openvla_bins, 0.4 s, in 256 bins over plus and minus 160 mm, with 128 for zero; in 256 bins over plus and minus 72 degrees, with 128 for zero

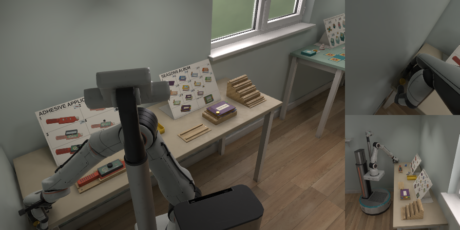R -557 451 1051, -12 92 36, -77 -32 55, 18, tips 24 38 155, 24 94 157, 9 62 105, -14 56 94, -30 56 84. Base. Camera 924, -4 -84 -54

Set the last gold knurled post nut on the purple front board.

128 130 128 128 128 128 16 128 131 128 129 123 128 128 128 128 128 128 128 128 128 128 128 128 128
